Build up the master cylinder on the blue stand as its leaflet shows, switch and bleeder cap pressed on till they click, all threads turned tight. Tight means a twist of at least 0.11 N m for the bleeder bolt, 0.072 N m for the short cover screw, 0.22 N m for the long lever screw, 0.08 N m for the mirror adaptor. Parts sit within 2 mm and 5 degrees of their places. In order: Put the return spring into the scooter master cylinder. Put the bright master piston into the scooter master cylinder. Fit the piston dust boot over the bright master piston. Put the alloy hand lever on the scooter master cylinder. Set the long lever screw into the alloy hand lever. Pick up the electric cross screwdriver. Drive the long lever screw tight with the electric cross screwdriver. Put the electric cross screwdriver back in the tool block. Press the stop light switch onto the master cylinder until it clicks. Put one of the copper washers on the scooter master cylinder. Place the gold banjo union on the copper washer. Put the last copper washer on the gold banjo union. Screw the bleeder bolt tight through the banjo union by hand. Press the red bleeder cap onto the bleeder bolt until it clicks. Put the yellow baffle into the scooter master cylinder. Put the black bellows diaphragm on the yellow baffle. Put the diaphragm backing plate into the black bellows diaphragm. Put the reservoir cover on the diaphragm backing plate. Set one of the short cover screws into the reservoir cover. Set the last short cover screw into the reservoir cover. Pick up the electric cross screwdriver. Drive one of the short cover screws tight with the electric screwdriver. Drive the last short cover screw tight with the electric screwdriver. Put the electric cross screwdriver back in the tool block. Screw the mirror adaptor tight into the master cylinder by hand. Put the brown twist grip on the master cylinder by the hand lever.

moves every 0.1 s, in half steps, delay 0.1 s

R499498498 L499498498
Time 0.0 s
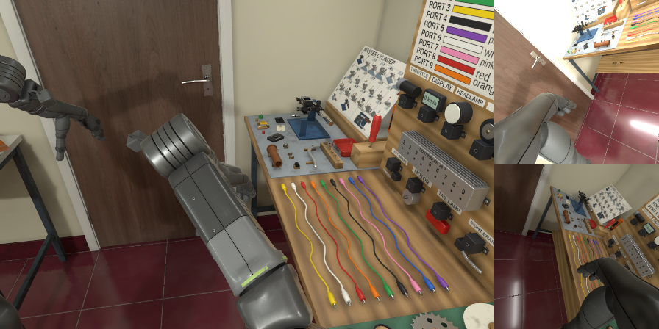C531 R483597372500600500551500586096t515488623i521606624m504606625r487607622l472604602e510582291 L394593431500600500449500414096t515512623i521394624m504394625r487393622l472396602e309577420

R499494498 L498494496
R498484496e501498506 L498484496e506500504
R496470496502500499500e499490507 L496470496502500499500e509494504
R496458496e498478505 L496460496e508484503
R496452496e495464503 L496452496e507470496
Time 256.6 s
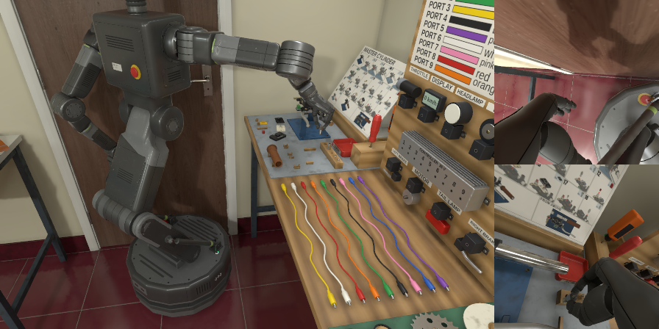C531 R571633549500600500599500488002t515534624i516557626m506545563r490543556l478542550e531554481 L349734570538583459570445454096t515512623i521394624m504394625r487393622l472396602e328613544

R465448591500426500500
R470452593500424500500
R473454594500422500500
R478456596500422500500e510486520
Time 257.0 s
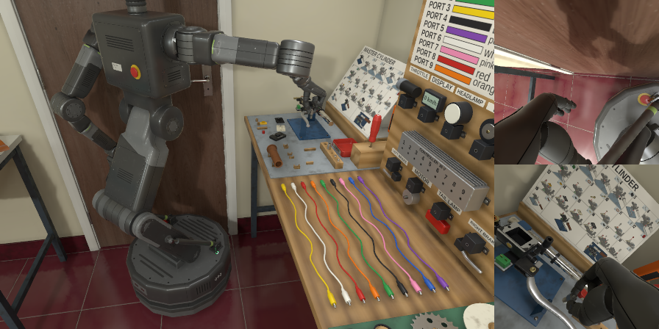C531 R565625564501600499595500531002t515534624i516557626m506545563r490543556l478542550e532553482 L349734570538583459570445454096t515512623i521394624m504394625r487393622l472396602e328613544

R481460597500420500500
R486464597500420500500
R487472596500422500500
R492474596501422502500
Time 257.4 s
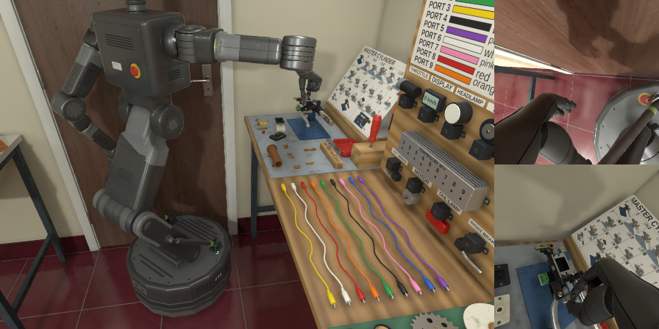C531 R561617585501600499561500579002t515534624i516557626m506545563r490543556l478542550e535551490 L349734570538583459570445454096t515512623i521394624m504394625r487393622l472396602e328612544

R495480598500420500500
R501490600500422500500
R505502600500424500500
R511516589500434500500e511518606
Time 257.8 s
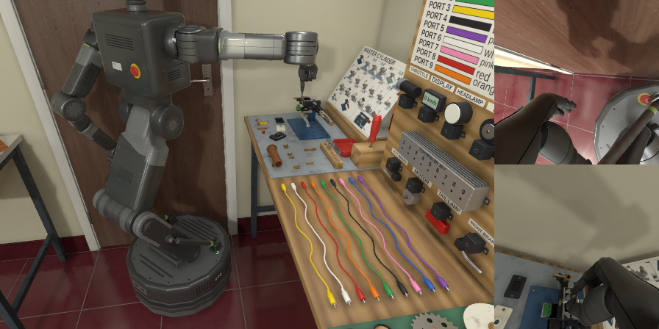C531 R561615604501600499513501599002t515534624i516557626m506545563r490543556l478542550e539551507 L349734570538583459570445455096t515512623i521394624m504394625r487393622l472396602e328612544

R514526573500448500500
R514528551502466499500
R512524532502480499500
R507514514
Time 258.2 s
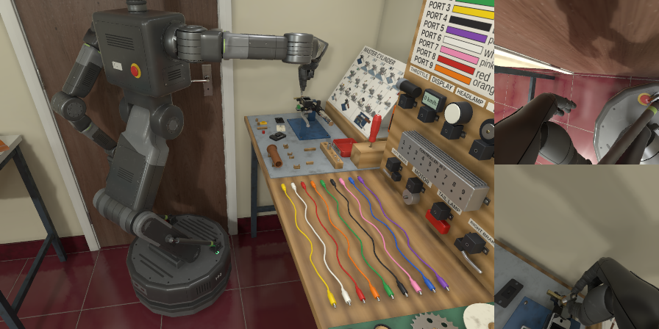C531 R564620615501600500486500599002t515534624i516557626m506545563r490543556l478542550e538556523 L349734571538583459570445455096t515512623i521394624m504394625r487393622l472396602e328612544

hold
hold
hold
R501504502
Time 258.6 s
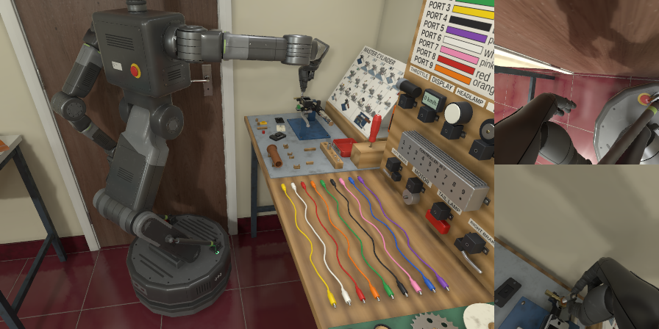C531 R564621615501600500485500599002t515534624i516557626m506545563r490543556l478542550e538557523 L349734570538583459570445454096t515512623i521394624m504394625r487393622l472396602e328612544

R504508503502500499500
R504510503
R503510501
hold
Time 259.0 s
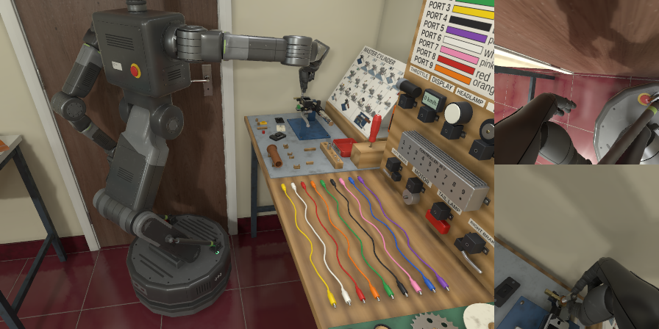C531 R564622615501600501485499599002t515534624i516557626m506545563r490543556l478542550e538558523 L349734570538583459570445455096t515512623i521394624m504394625r487393622l472396602e328612544

hold
hold
R499508503
hold
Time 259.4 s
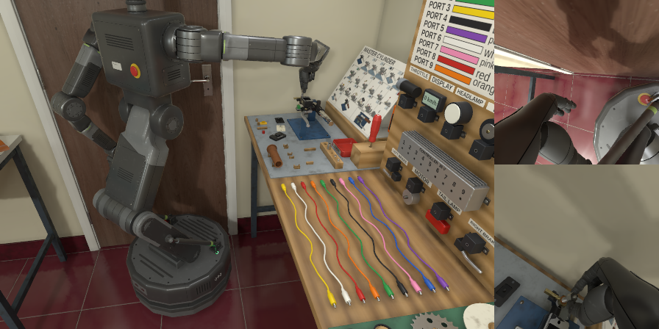C531 R564622615502600501485499599002t515534624i516557626m506545563r490543556l478542550e538558524 L349734570538583459570445455096t515512623i521394624m504394625r487393622l472396602e328612544

R498506501
R500502500
R500498500499500498500
R498498501501500493500
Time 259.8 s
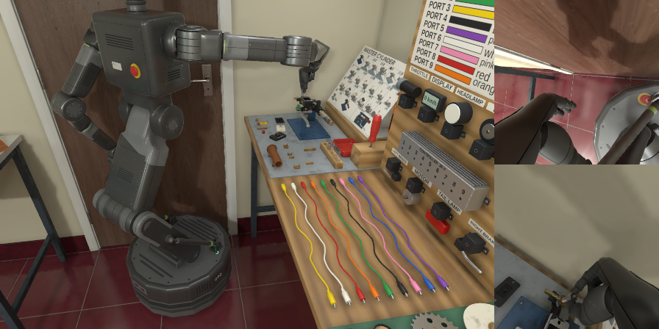C531 R564622615502600501485499599002t515534624i516557626m506545563r490543556l478542550e538558523 L349734570538583459570445455096t515512623i521394624m504394625r487393622l472396602e328612544

R496498502502500490500
R496500502504500489500
R496502502503498492500
R498506501
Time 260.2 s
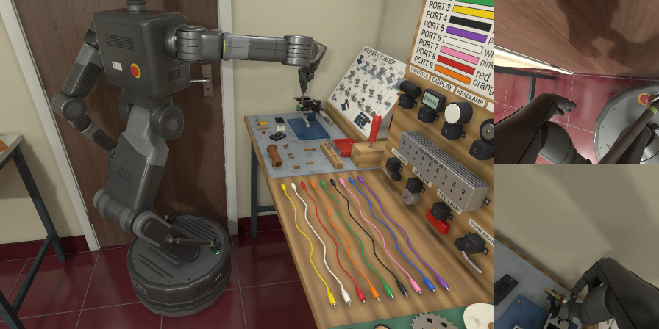C531 R564622615508600503485498599002t515534624i516557626m506545563r490543556l478542550e538557521 L349734570538583459570445454096t515512623i521394624m504394625r487393622l472396602e328612544

R499508503499500498500
hold
hold
hold
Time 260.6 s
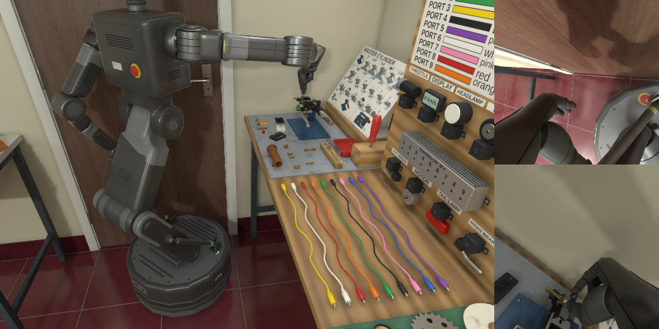C531 R564623615509600503485499599002t515534624i516557626m506545563r490543556l478542550e538557521 L349734570538583459570445455096t515512623i521394624m504394625r487393622l472396602e328612544

hold
R501508502
R501516502
R499520503
R499512503
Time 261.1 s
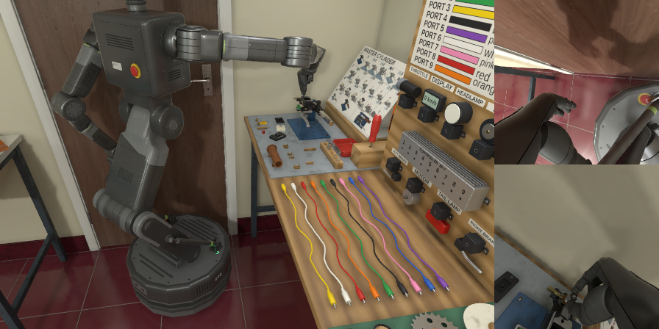C531 R564625615509600503485498599002t515534624i516557626m506545563r490543556l478542550e538558521 L349734570538583459570445454096t515512623i521394624m504394625r487393622l472396602e328612544

hold
Rt504516495
hold
hold
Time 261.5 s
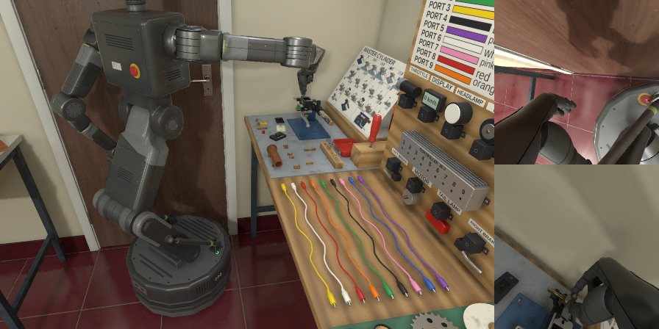C531 R564625615509600503485498599002t515535624i516558626m506545563r490543556l478542550e538559521 L349734570538583459570445455096t515512623i521394624m504394625r487393622l472396602e328612544

R500506500
R500502500
R501498502
R501492502
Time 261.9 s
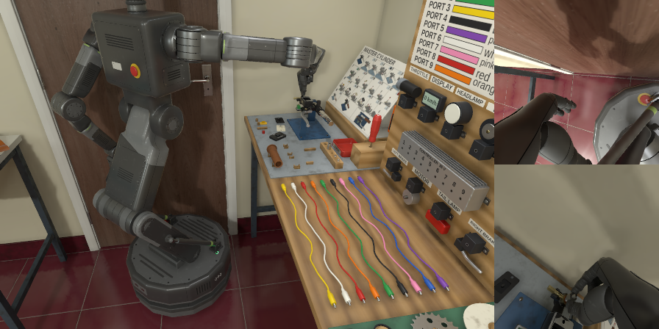C531 R564625615509600503485499599002t517534624i516557626m506545563r490543556l478542550e538559521 L349734571538583459570445455096t515512623i521394624m504394625r487393622l472396602e328612544

hold
hold
Rt501517494
hold
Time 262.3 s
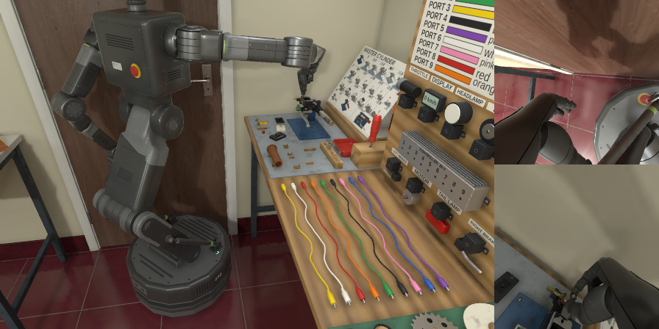C531 R564624615509600503485499599002t517534624i516557626m506545563r490543556l478542550e538558521 L349734570538583459570445454096t515512623i521394624m504394625r487393622l472396602e328612544

hold
R502498504500500504500
R502498504499500507500
R502498504500500509500
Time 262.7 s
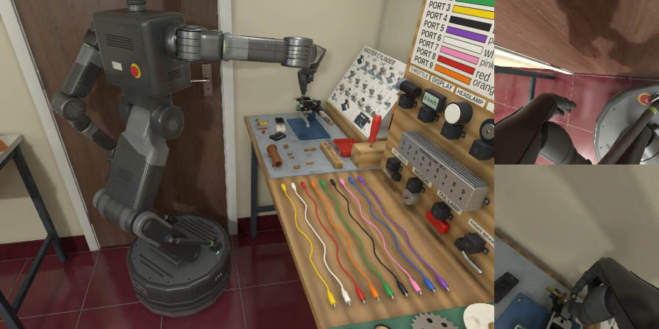C531 R564624615507600503485498599002t516534624i516557626m506545563r490543556l478542550e538559521 L349734570538583459570445455096t515512623i521394624m504394625r487393622l472396602e328612544

R502500504500500509500
R502500504
hold
hold
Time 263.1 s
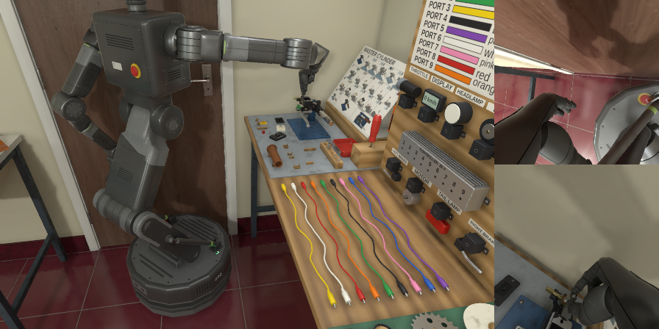C531 R564624615503600503485498599002t516534624i516557626m506545563r490543556l478542550e538560522 L349734570538583459570445455096t515512623i521394624m504394625r487393622l472396602e328612544

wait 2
R499500503
R499504503498500501500
R501506502
R501506502
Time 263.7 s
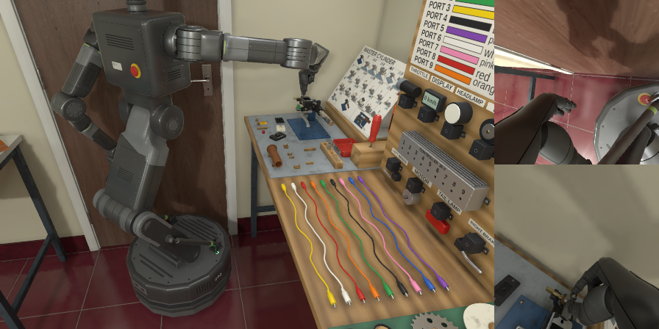C531 R564625615502600502485498599002t516534624i516557626m506545563r490543556l478542550e538560523 L349734570538583459570445454096t515512623i521394624m504394625r487393622l472396602e328612544

hold
R499500503t500517494
hold
hold
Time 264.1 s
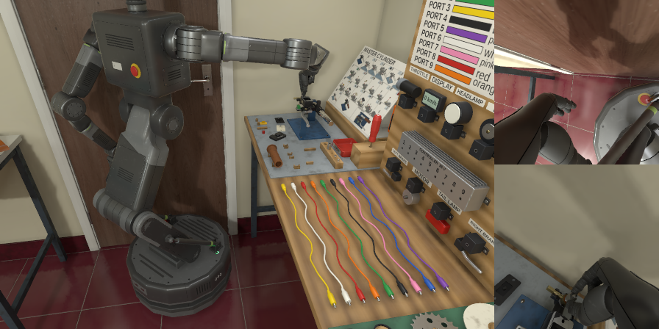C531 R565625615502600502485498599002t515534624i516557626m506545563r490543556l478542550e538560523 L349734570538583459570445455096t515512623i521394624m504394625r487393622l472396602e328612544

R499502503
hold
R499504503
R501504502
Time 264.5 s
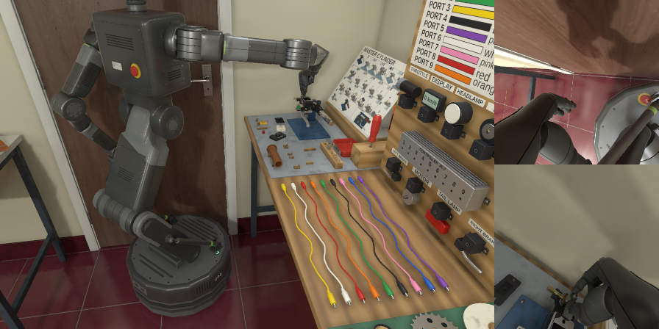C531 R564626615502600502485498599002t515534624i516557626m506545563r490543556l478542550e538560523 L349734570538583459570445455096t515512623i521394624m504394625r487393622l472396602e328612544

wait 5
R501502502
hold
hold
R502502499498520501500e503482492
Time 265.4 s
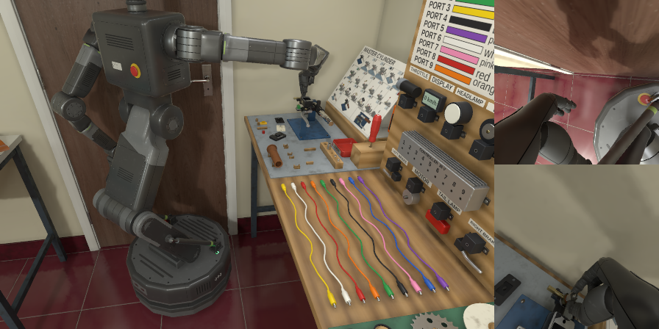C531 R564626615502600502485498599002t515534624i516558626m506545563r490543556l478542550e538561523 L349734570538583459570445455096t515512623i521394624m504394625r487393622l472396602e328612544

R502502499498542501500
R502502499500556500500
R502502499500560500500
R502502499500562500500
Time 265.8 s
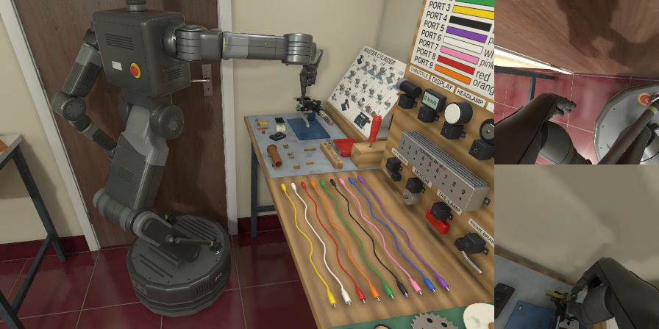C531 R565626615502600501517498599002t515535624i516558626m506545563r490543556l478542550e539554520 L349734570538583459570445455096t515512623i521394624m504394625r487393622l472396602e328612544

R500502500498564501500e501484502
R500502500499564498500e500510500
R500502500499568498500
R502500499499578498500t503516494
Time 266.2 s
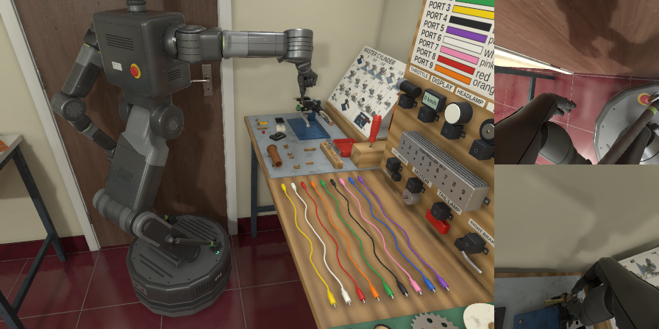C531 R564626615503600500557498582002t515535624i516558626m506545563r490543556l478542550e539554521 L349734571538583459570445455096t515512623i521394624m504394625r487393622l472396602e328612544

R502500499500580500500
R500500500500564500500
R500500500500542500500
R500500500499520498500
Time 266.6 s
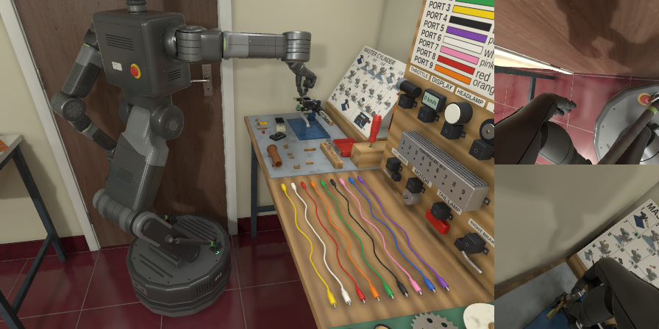C531 R565626615503600499586498551002t516534624i516558626m506545563r490543556l478542550e538556526 L349734571538583459570445455096t515512623i521394624m504394625r487393622l472396602e328612544

hold
hold
R501500502498500501500t501514496i502485495
Rt500506498i501494498
